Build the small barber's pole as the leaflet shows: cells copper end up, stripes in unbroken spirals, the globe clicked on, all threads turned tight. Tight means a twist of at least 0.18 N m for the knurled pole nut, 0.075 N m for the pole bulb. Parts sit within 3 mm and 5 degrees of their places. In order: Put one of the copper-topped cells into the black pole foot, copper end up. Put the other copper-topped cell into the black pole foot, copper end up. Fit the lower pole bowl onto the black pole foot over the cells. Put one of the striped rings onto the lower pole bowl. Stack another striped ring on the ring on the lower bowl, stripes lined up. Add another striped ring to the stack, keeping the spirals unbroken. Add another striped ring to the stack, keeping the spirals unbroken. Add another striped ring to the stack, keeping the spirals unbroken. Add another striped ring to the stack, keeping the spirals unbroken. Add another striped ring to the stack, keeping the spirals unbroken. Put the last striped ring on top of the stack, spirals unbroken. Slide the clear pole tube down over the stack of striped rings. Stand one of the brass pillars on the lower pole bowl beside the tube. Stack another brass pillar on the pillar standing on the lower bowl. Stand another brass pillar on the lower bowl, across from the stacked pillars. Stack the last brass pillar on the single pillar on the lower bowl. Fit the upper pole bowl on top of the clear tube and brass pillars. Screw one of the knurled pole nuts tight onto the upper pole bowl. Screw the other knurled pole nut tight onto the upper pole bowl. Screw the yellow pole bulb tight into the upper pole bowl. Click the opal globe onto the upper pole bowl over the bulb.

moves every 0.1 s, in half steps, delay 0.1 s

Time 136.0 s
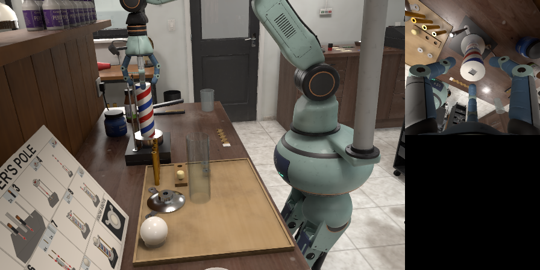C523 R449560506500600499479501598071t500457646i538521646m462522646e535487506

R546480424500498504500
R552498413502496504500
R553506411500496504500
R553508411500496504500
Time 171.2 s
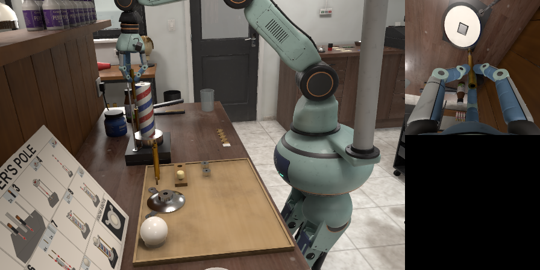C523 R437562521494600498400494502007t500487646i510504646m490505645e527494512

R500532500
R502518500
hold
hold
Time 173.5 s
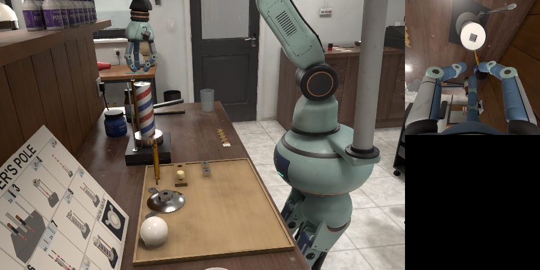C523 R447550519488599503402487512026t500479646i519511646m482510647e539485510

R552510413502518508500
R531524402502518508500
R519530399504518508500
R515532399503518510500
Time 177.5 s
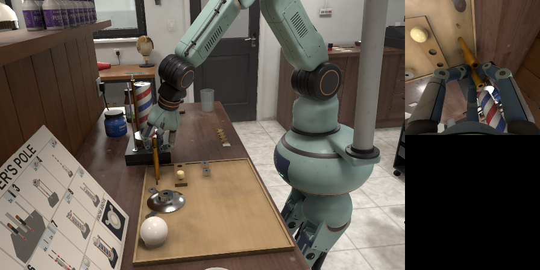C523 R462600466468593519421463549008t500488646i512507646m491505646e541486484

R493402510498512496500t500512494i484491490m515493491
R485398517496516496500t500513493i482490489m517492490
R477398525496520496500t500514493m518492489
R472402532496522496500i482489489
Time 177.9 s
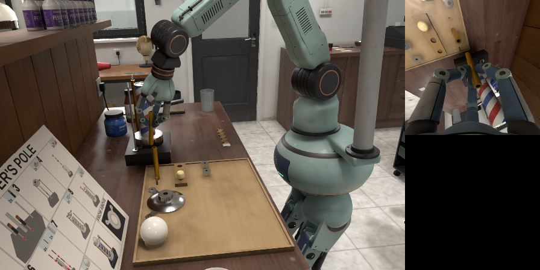C523 R459578468472594519426466557007t500488646i512507646m491504646e548481489

R468406538498522496500i482489488
R464408540498522496500
R464408540498524496500
R464408542498524496500
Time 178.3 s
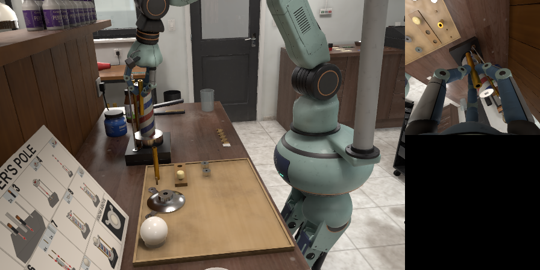C523 R452557476478595521435470570007t500489646i512507646m491505646e547481492

R464410540498522496500
R464410542500520498500
R464416540500518498500
R466428538500516498500
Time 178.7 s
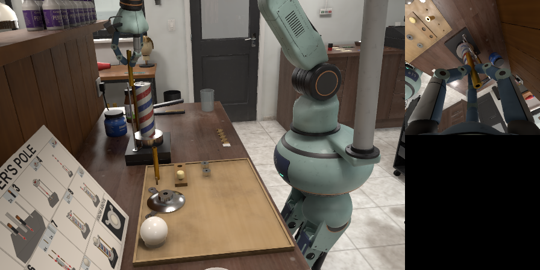C523 R444537486484596522447473580007t500489646i512506646m491505646e540485493

R475476527500512498500
R487520513502508500500
R496524504
hold
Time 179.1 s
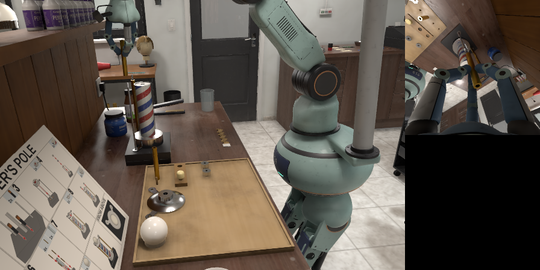C523 R440534490487596523453473584007t500489646i512506646m491505646e532490494

R500500500500500500500
Ri481489488m518493489
hold
hold
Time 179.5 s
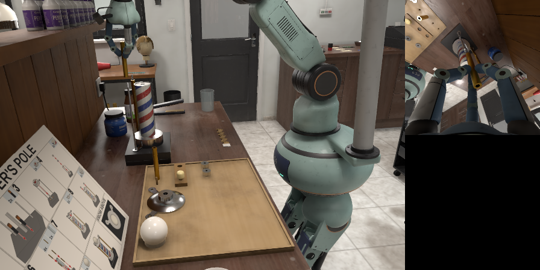C523 R440534491487596523453473584007t500489646i512506646m491505646e532490494

R500506500498500498500
R500514500496500494500
R498516500
R498512500498500496500
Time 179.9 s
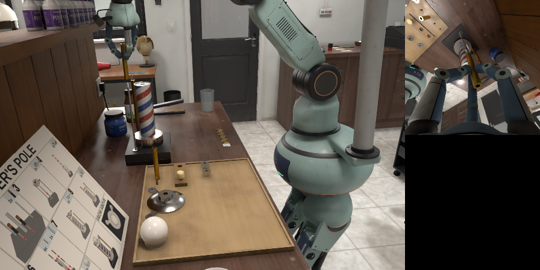C523 R440536491489597522453476585007t500489646i512506646m491505646e531491494

R502506500
hold
hold
hold
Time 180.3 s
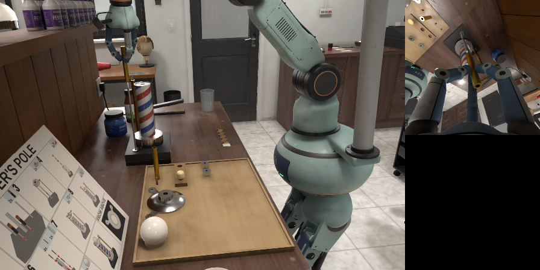C523 R440538490491597521453477585007t500489646i512506646m491505646e530492494

R500500500498500502500
R500502500
R502502500498500500500
R500504500
R500506500
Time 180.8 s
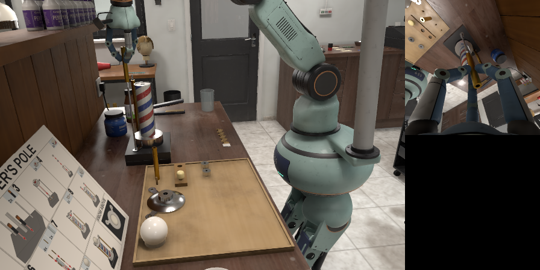C523 R440538490490597520453478585007t500489646i512506646m491505646e531491495

R500508500
R500508500
R500508500t501513492i481490488m517494489
R500506500
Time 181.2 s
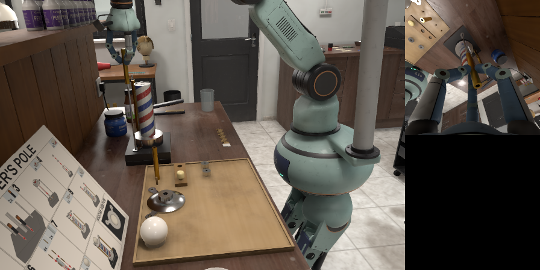C523 R440540490490598520453478585007t500489646i512506646m491505646e531491495

hold
hold
hold
R500518500
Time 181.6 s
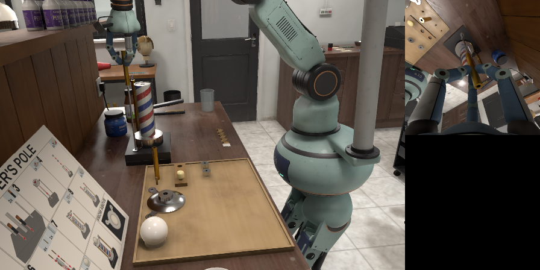C523 R440541490490598520453478585007t500489645i512507646m491505646e532491495

R500538500
R500550500
R500550500502500502500
R502552498508500508500
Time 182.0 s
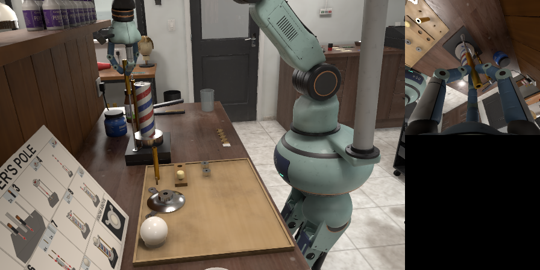C523 R440549491490597520453478585007t500489645i512507646m491505646e532490495

R502552496517500511500
R504552496521500511500
R502554496521500511500t501512493i481489488m517494490
R502552496521500513500
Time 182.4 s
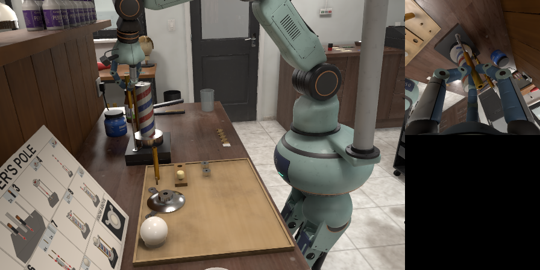C523 R441561490483593532455464582007t500489645i512507646m491506646e535489493

R502552496521500513500t501512494m517493490
R502554496521500513500
R502556496521500511500t501511494
R502552498512500507500t501511494
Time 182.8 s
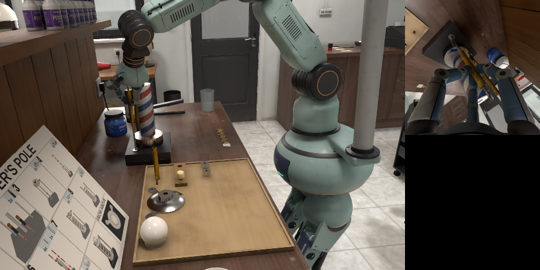C523 R441573490475585546459448575008t500490645i513508647m491507646e535489489

R500552500t501511495i480487486m518492489
R500552500502500502500t501510495
R500552502t501510495
R498552500t501510495
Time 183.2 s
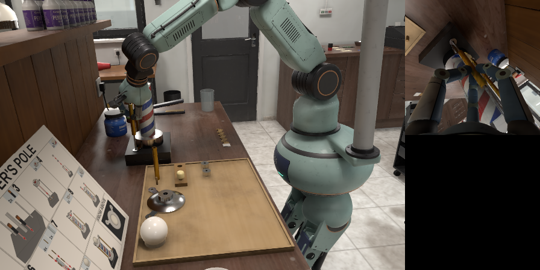C523 R441584490473583549460444573008t500490645i513508647m491507646e532492486

R498552500t501510495
R498546502t501510495
R498534502t501510495i479488486
R500520500t501510496
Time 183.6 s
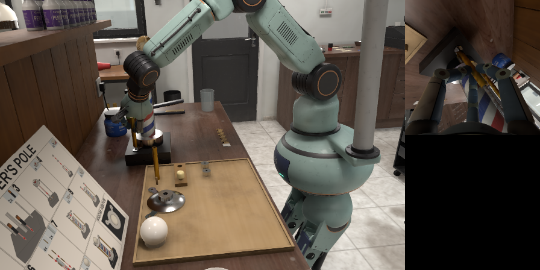C523 R441595490473583549460444573008t500490645i513508647m491507646e528496485

Rt501510496
Rt501510496
Rt502510495i479487485
R498500502t501507496i484490490m514493492
Rt500502499i494497497m505498498
Rt500499500i501501500m499501500
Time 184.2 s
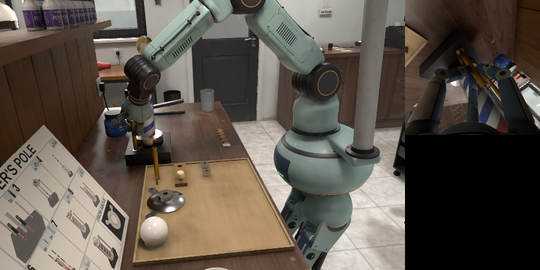C523 R441596490473583549460444573008t500490645i513508647m491507647e527497485

Rt500497500i503502500m497502500
Rt500495500i504502499m496502499
Rt500491501i506503499m491504499
Rt500490502i503501500m493503500
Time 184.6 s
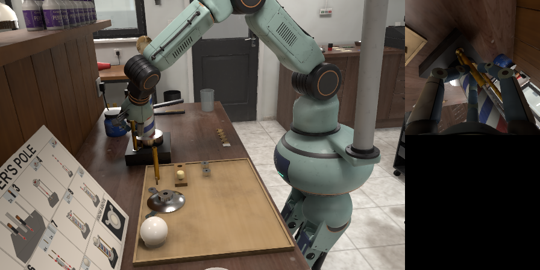C523 R441596490473583549460444572017t500485645i516510647m488509646e527497485

Rt500495501
Rm499500500
hold
R500496500
R502476498498498498500
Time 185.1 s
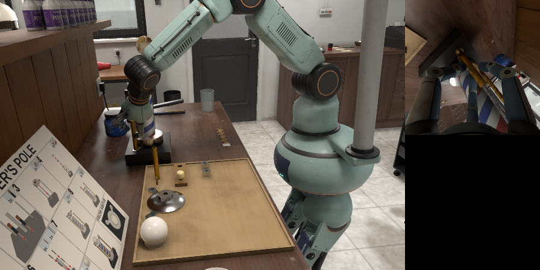C523 R441596490473583549460444572027t500478646i519511647m482511646e527497485

R506454494496494496500
R519446475492490492500
R533450450487486487500
R545466432485480485500
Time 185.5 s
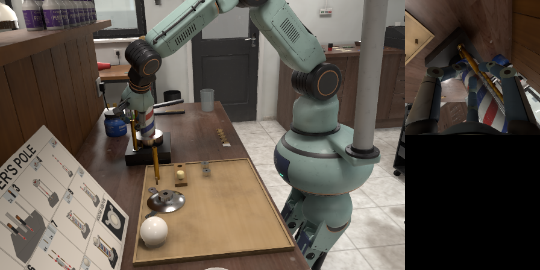C523 R444587486474586543454449573027t500479646i519511647m482511646e532493486

R550480423483478485500
R552486421481478485500
R550492421481476485500
R546510428481478487500
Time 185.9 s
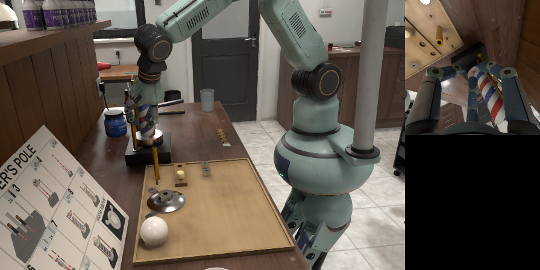C523 R455582468477593528437464569027t500479646i519511647m482511646e540487485

R539528440483482489500
R522542465490488493500
R507546488494494496500
R502532500
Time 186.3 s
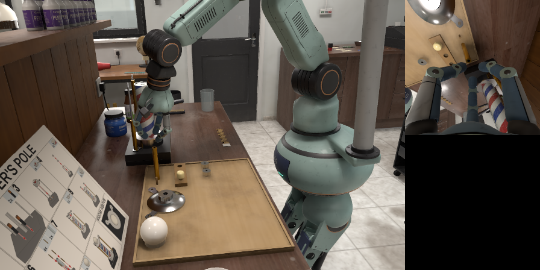C523 R462589458481597517427474564027t500479646i519511647m482511646e542486483

R500510502
hold
hold
R500528500
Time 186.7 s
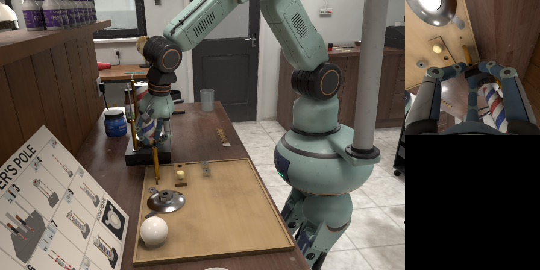C523 R462592458481597516427475564027t500479646i519511647m482511646e541487483

R500556500500500498500
R498568500
R498560500
R500536500
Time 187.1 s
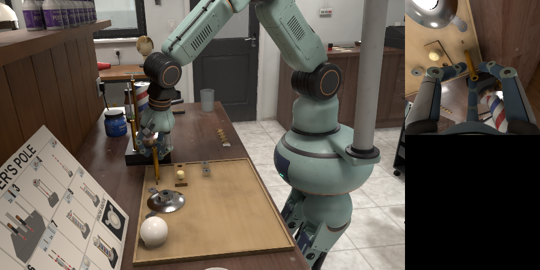C523 R462603458482597516427476564027t500479646i519511647m482511646e537490481

hold
hold
R500500500
Rt500504500i495497500m503498500
hold
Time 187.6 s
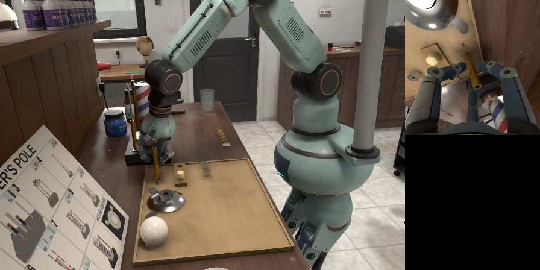C523 R462606458482597516427476564027t500479646i519511647m482511646e535492480

Rt500504500i495497499m503498500
Rt500504500i495497499m504498500
Rt500504500i495497500m504498500
Rt500504500m504498500
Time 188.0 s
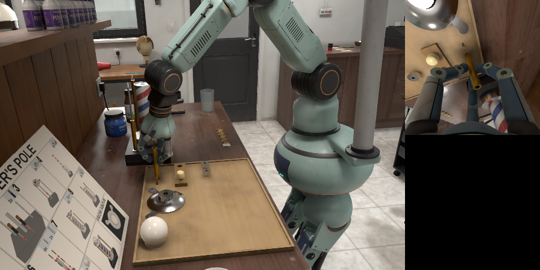C523 R462606458482597516427476564016t500484646i513508646m486509646e535492480

Rt500499500i501500500m504497500
Rt500502499i496498498m503498499
Rt500508496i489494493m509494494
Rt500512494i485492491m512493492
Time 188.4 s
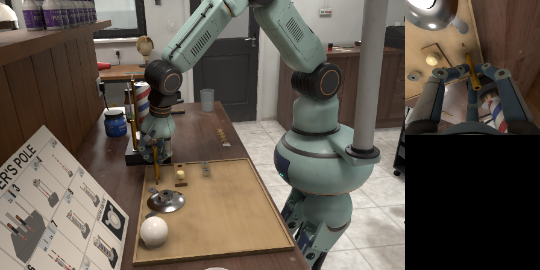C523 R462606458482597516427476564012t500485647i512506647m489507647e535492480

R500496500t500511495
R500480500i487493493
R500460500t500509496
R500434502498496498500
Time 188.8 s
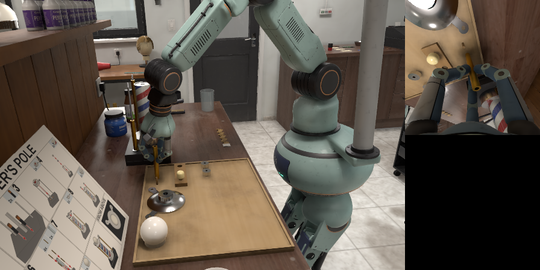C523 R462604458482597516427476564008t500487646i510506646m489506646e536491481

R498412506498492498500t500510495i486492492m513493492
R491398514500488496500t500512494i484491490m515492491
R483394525500482494500t500513493i482491489m516491490
R476400537498480494500t500514493
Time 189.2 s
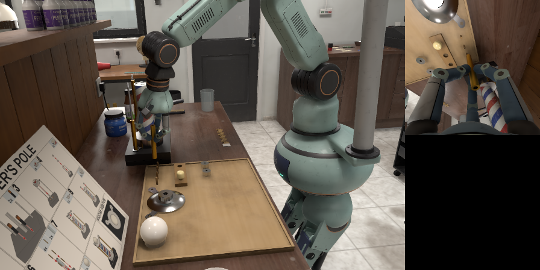C523 R461586459483598514423478559008t500487646i510505646m489506646e542485485

R470402546498480494500m517491489
R467406552500478494500
R465408552500478494500
R465410552498478496500
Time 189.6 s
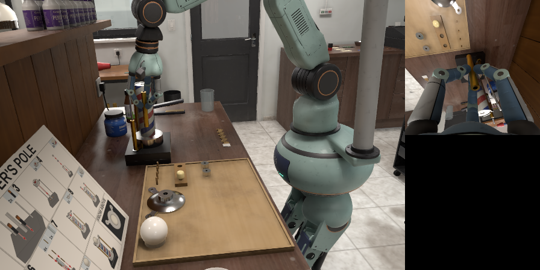C523 R455565468485598509413482547007t500488646i510505646m489506646e544482491

R465412552498478496500
R465410556498478496500
R465414554498480496500
R465416552498482496500
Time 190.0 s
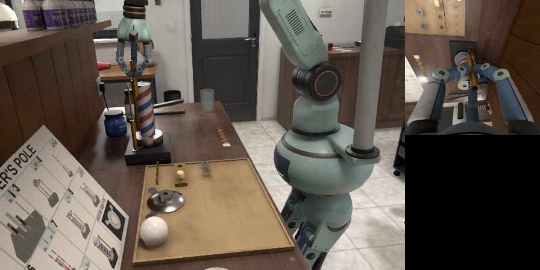C523 R447545480487599505406486532007t500488646i510505646m489507646e541484496

R467430550500484498500
R478478533500488498500
R487520517500494498500
R494524504500498500500
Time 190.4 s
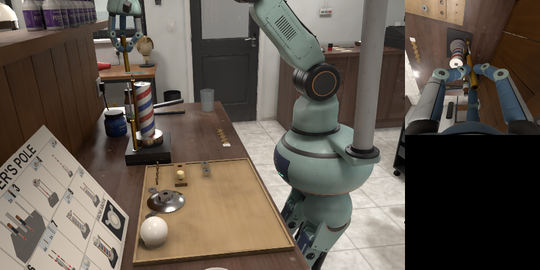C523 R441531490489599502403489520007t500488646i510505646m490507646e532490499

R500508500
hold
hold
R498508498500500502500
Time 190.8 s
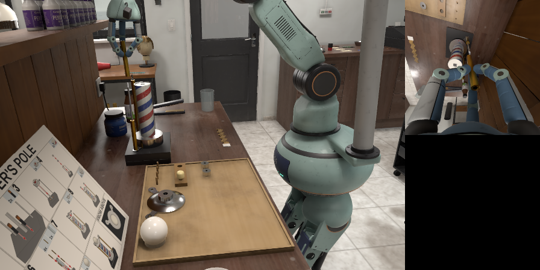C523 R440534491489599501402489519007t500488646i510505646m490507646e532490499

R498518498500500506500i482493489m516489489
R500518498
R502514498500500504500
R500508500
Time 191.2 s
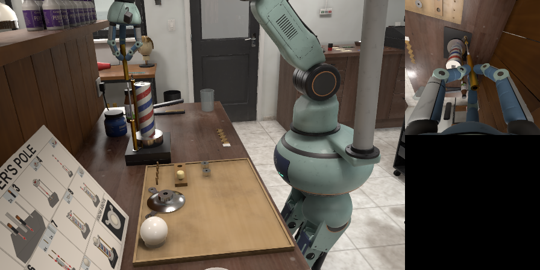C523 R440537490487599502403487519007t500488646i509505646m489506646e534488500

R500502500
R500500500
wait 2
R500500500500500498500
R500502500
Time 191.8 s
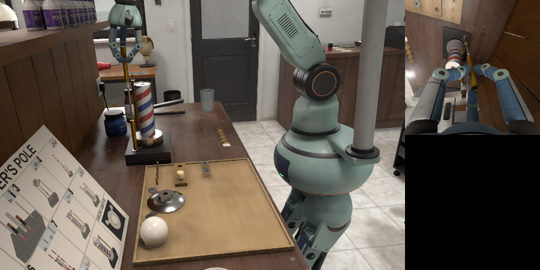C523 R440538490485599502403485519007t500488646i509505646m489506646e535488500

R500504500
R502504500
R502506500
R500506500
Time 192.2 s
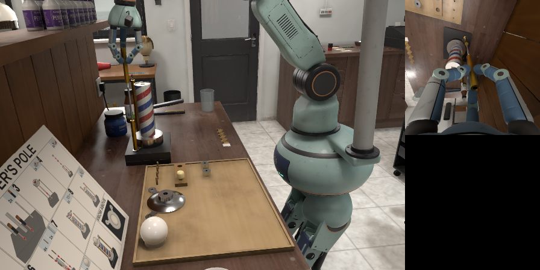C523 R440539490486599502403486519007t500488646i509505646m489506646e535488500

R498508500
R500510500
hold
hold
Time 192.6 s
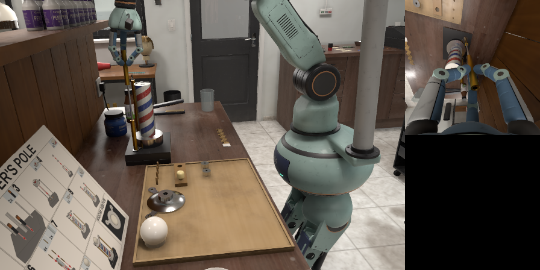C523 R440541490486599502403486519007t500488646i509505646m489506646e535488500

hold
R500518500
R500536500
R500552500
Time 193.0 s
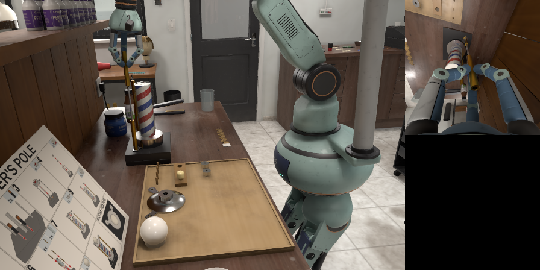C523 R440543490486599502403486519007t500488646i509505646m489506646e535487500

R500560500
R500564500
R500564500
R498564500i482493490m517490489
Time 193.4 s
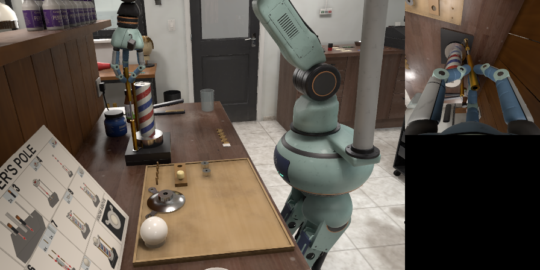C523 R440556490487599502403486519007t500488646i509505646m489506646e535487500

R500560500
R500546500
R500532500
R500516500
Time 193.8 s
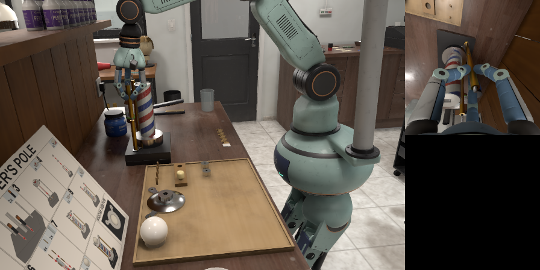C523 R440568490487599502403486519007t500488646i509505646m489506646e534489499

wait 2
Rt500507497i490497495m509495495
Rt500499500i499500500m501500500
Rt500498500i502501500m498501500
Rt500496500i504502500m497502500
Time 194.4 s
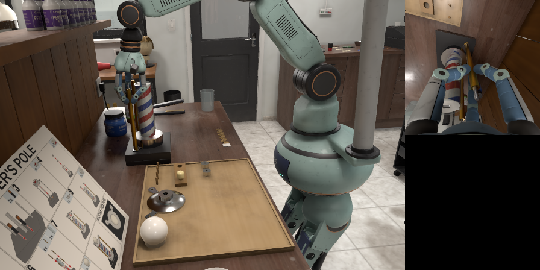C523 R440570490486599502403486519009t500487646i510506646m488507646e533489499

Rt500490500i511506500m491505500
Rt500481500i519511500m482510500
Rt500485500i515509500m486508500
Rt500491500
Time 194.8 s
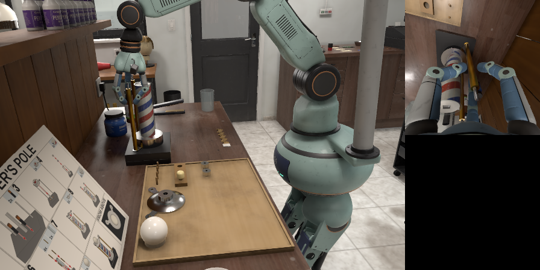C523 R440570490486599502403486519031t500476646i520511647m480512646e533489499

hold
hold
hold
hold
R502484500
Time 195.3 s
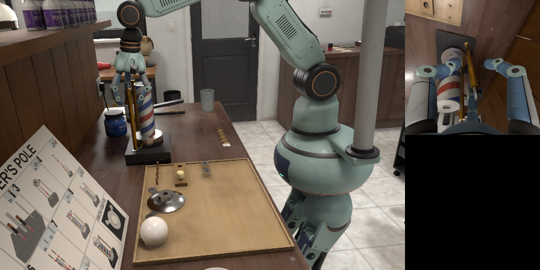C523 R440570490486599502403486519051t500467646i529517646m471517646e533489499

R504458500
R524442497500500498500
R554440491500500496500
R573462474500500496500
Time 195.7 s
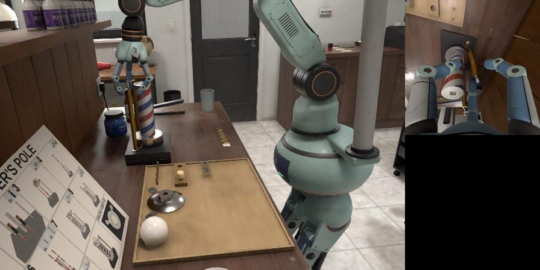C523 R444561490487599502403487519051t500467646i529517646m471517646e536487500

R578496450500500496500
R562528431500500494500
R544546420500500494500
R530556414498500494500
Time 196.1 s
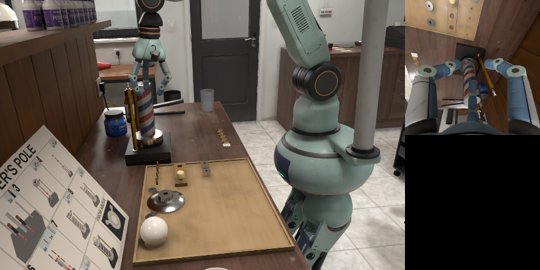C523 R459562478490599502402490519051t500467646i529517646m471517646e547480497

R522560415498500494500
R520562415498500494500
R520560415498500494500
R520560415498500494500
